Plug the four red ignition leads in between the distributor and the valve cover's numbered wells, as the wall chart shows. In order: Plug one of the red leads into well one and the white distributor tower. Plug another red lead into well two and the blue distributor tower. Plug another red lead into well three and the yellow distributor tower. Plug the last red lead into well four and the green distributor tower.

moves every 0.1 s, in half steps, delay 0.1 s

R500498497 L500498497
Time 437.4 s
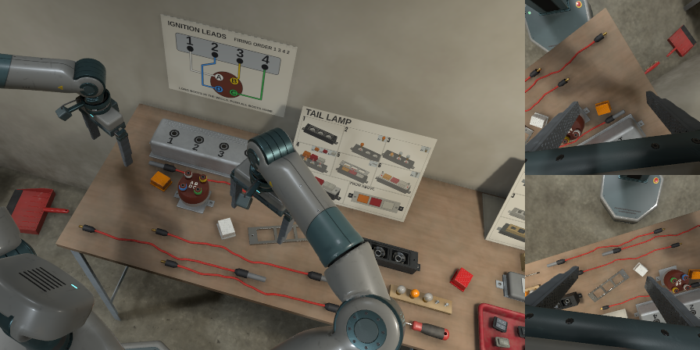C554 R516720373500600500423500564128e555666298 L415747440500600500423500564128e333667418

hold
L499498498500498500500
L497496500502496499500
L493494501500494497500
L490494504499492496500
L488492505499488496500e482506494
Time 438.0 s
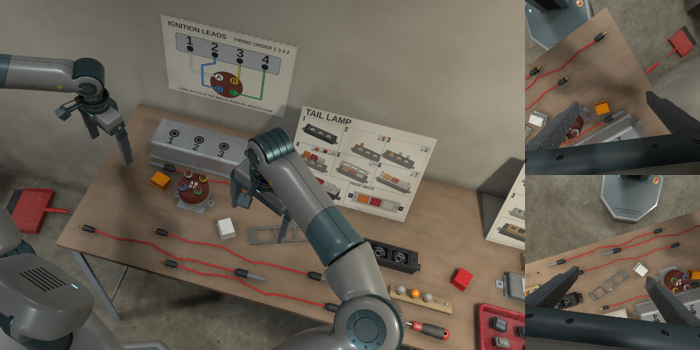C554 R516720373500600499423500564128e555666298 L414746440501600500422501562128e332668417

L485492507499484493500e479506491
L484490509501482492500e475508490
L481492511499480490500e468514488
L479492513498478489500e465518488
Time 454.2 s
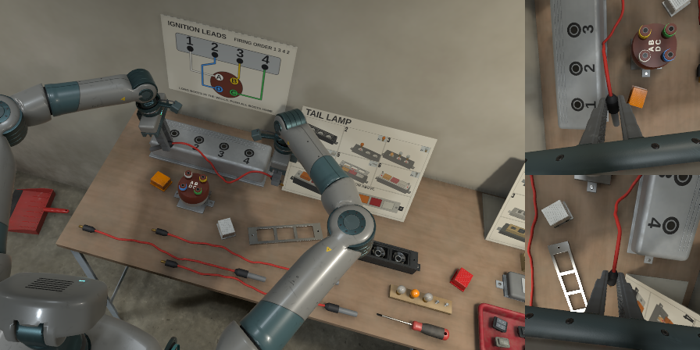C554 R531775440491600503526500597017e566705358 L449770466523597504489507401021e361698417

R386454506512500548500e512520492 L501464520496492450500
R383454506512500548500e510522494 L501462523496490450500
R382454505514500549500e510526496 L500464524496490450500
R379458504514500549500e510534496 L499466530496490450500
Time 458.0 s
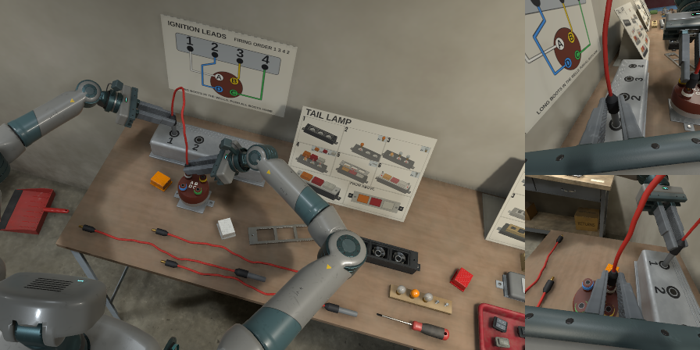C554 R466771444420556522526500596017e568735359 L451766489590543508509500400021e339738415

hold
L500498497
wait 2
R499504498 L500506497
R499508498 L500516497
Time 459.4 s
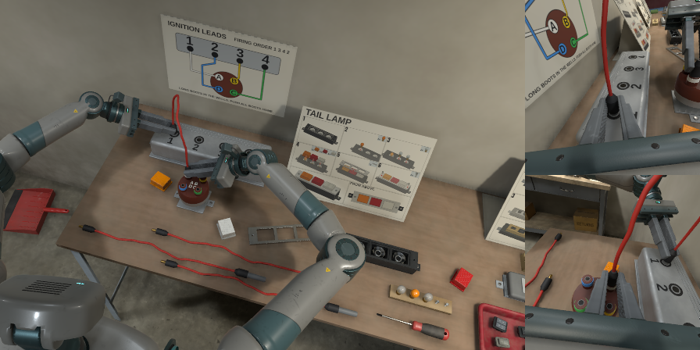C554 R466774444419554523526499596017e568738359 L451779489591542508509500400021e341746414

L500536497
R499532498 L500530497
R499520498 L500520497e504490505
R499508498 L500508497
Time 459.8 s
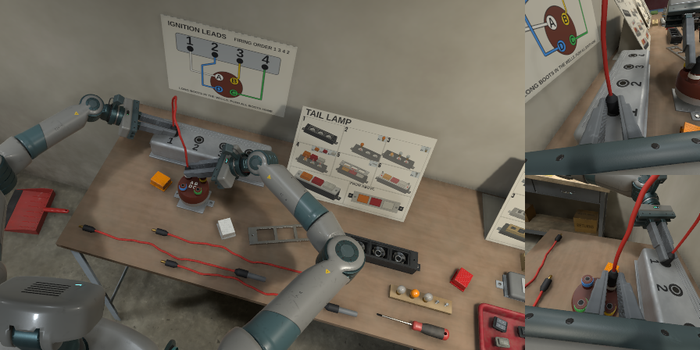C554 R466774444419553523527499596017e568739358 L451779489591541509509500400021e341747414

R499500498 L500500497
R499494498 L500494497
R499492498 L500492497
hold
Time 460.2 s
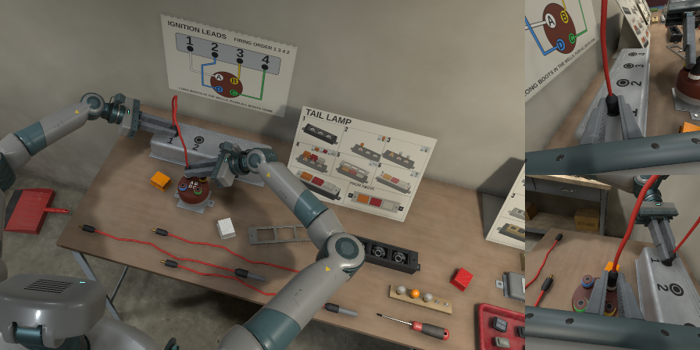C554 R466774444420556522526500597017e568737359 L451779489590543508509500400021e340744414

hold
R499492498501500502510 L500492497500500500510
R499492498501500502507e497498503
Re497498503
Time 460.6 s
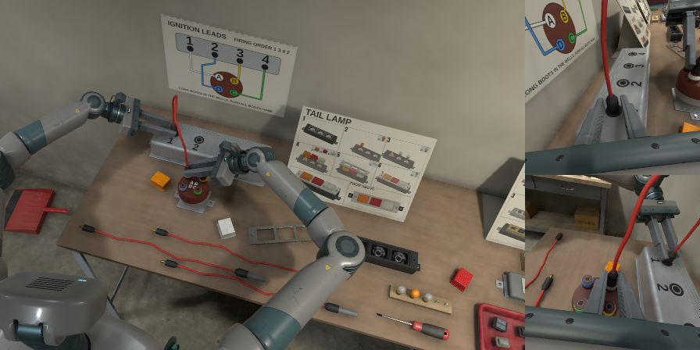C554 R465773444420556522526500597024e568736359 L451778489590543508509500400031e340744414

hold
R502500499 L500500497
R507496496 L495496497
R515492493 L485492495
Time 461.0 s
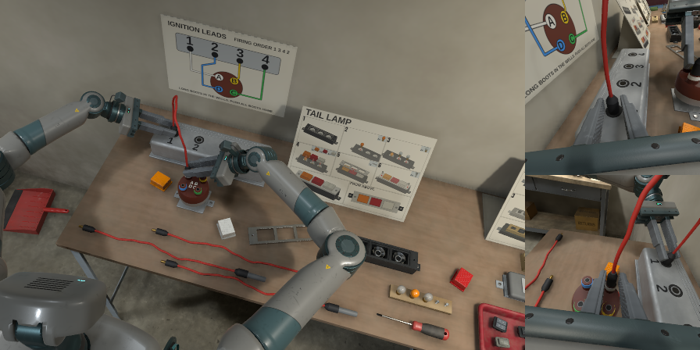C554 R466773444420556522526500597024e568736359 L451778489590543508509499400031e340744414

R531484487500500497500 L470486489501500502500
R545478479499500496500 L458482479502500506500
R562474470497500487500 L450476458502502514500
R572474458494500481500 L452474436501504523500
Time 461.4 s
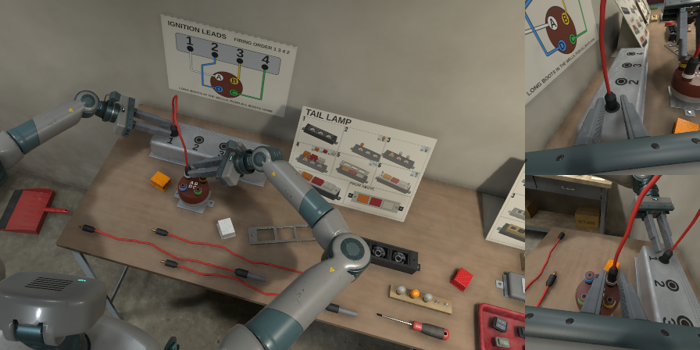C554 R472770442421558522526500596024e571733355 L445776486589546508509501400031e334741412

R582480445493498471500 L464472410501504531500
R587488435491498465517 L476478391503506540495
R590494427489498460500e530424458 L490484376504506544500
R592500423489500457500e526426459 L499492371504508547500e489396494
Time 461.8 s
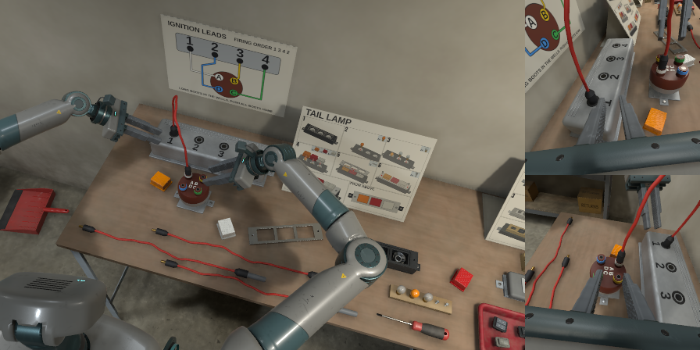C554 R486768433432571519526499597041e577723348 L441772470578562507506503400026e324727409

R594504416488500455500 L505500369502508548500
R595508412488498455500 L509504367502508548500
R597510410488498455500 L512508368504508550500
R597512410488498455500 L513508369504508550500
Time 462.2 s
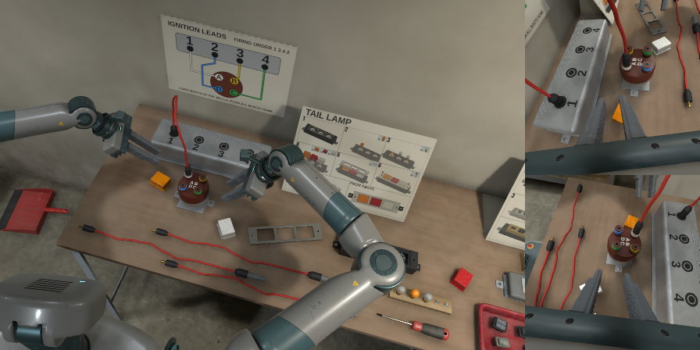C554 R501769419452587514525499597041e582713340 L442773449559580506501506400026e326711408

R598512409488500455500 L514508373504508550500e575412517
R598512409488500455500 L514510379504508550500e591416519
R601514406488498455500 L516512388502508548500e609418519
R600516405488498455500 L517514395502508548500
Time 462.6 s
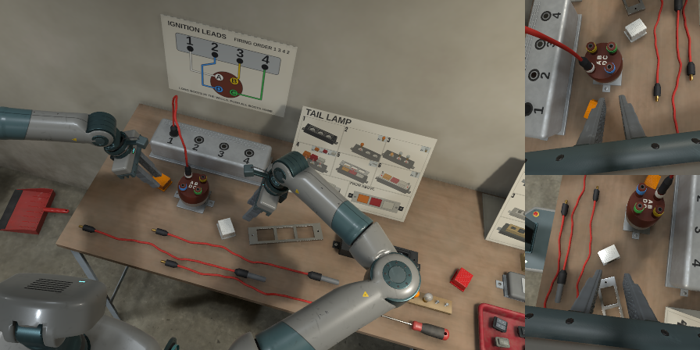C554 R517771405475596508525498597041e586708331 L445775429535593505495508400026e339697411

R600520402488498455500e516478454 L518514402504508550500
R600522402488500455500e517484453 L521514408505508549500
R602522401487500458500e516486452 L520514411505506549500
R602520401487500458500e519498449 L520512414504506547500
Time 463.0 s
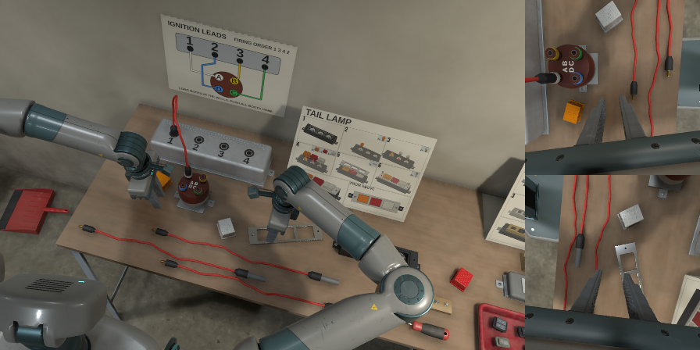C554 R534775389499600502524498597041e590705322 L449777414509599507488508401026e361685413

R602520401487498458500e518504450 L520512414502506548500
R600518402489498457500e518510450 L520512414502508548500
R600518402489500457500e516512452 L520510414504508550500
R600516402488500455500 L520510414505508549500
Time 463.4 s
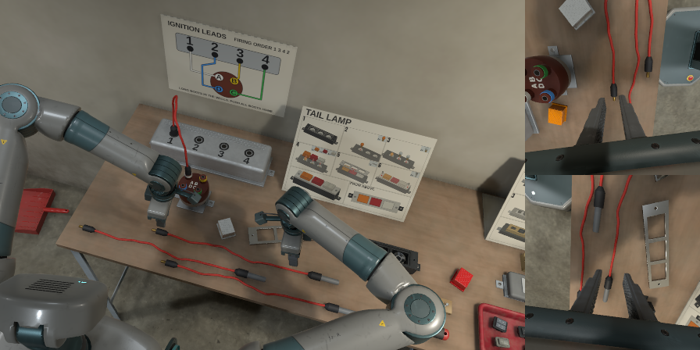C554 R551778373522598496523499597041e593706313 L452780400482598509483505402026e388680411

R600516402486500456500 L522510412504506547500
R598518402487498458500 L522510415504506547500
R590524408488500462500 L520518422503506543500
R579532420491500465500 L516526430504506539500
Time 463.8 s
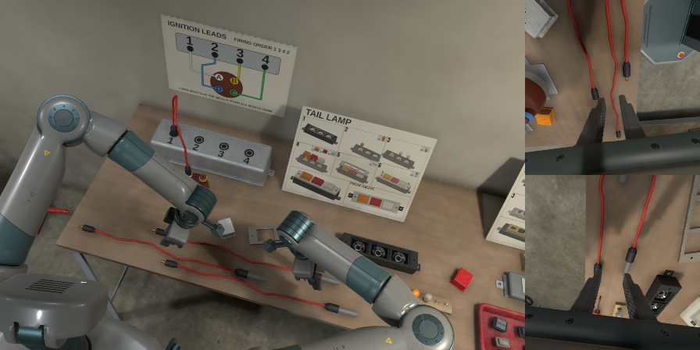C554 R568781358544590491523499597041e596710303 L456782387457589512478502402026e415680403

R561538439492500473500 L514536446502504530500
R541542456493500480500e504524486 L508542461501504520500
R522540476e503516495 L503540479501502510500
R508532488498500494500e501510502 L499534490501502504500
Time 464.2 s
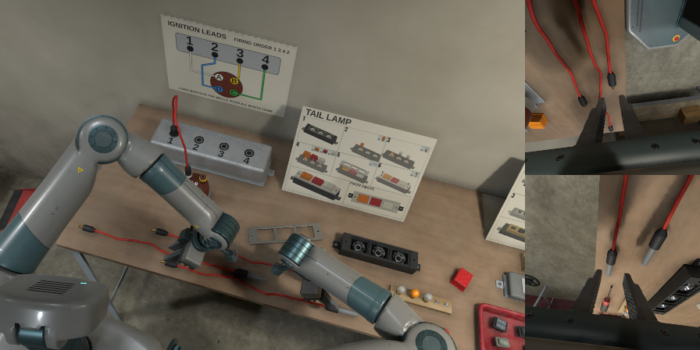C554 R577788350555583487523500597041e597715299 L459788379445582514476500403026e430687399

R500520494
L497510497500500500500
L499502498
hold
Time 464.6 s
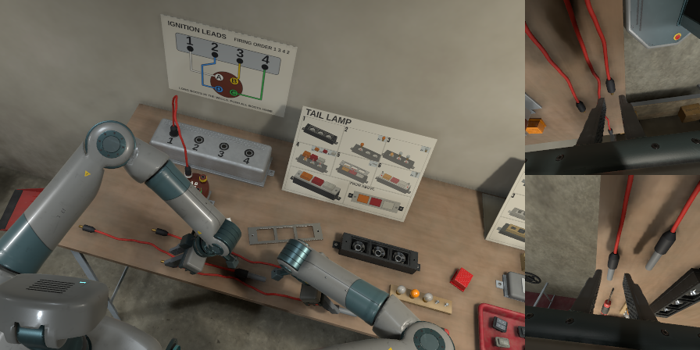C554 R577791349555582487523500597041e597716299 L459791379444582514475500403026e431689399

L499498498
hold
hold
hold
R496496501 L497500500
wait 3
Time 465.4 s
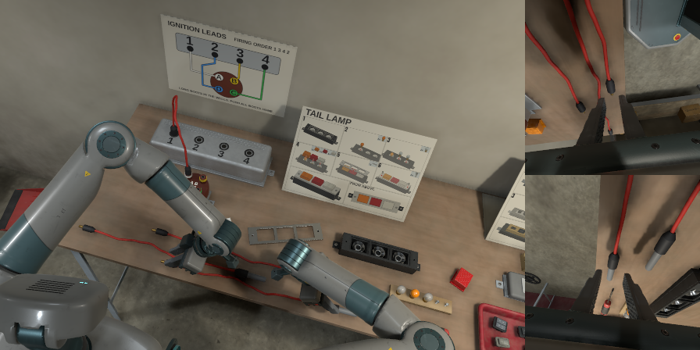C554 R577791349555582487523500597041e597716300 L459791379444582514475500403026e431689399

R496498498 L496498498
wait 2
R497508497 L496508498
R497520497502502499500 L494522500
R496538495 L493538498e505538512
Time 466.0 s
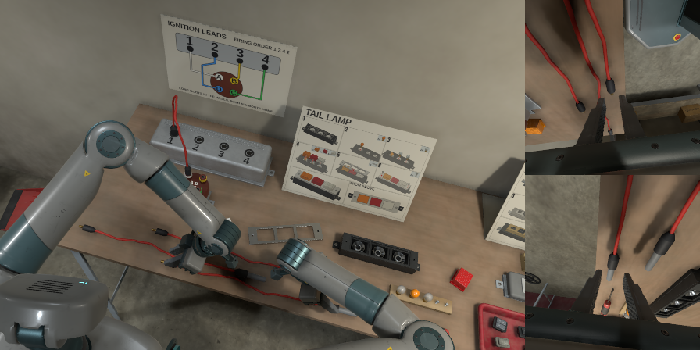C554 R577792349555582487523500597041e597716300 L458792379444582514476500403026e431690399

R497548497500502497500 L493550498e503562521
R497550497 L495550497e504564520
R497542497 L495544497
R497526497 L497528497
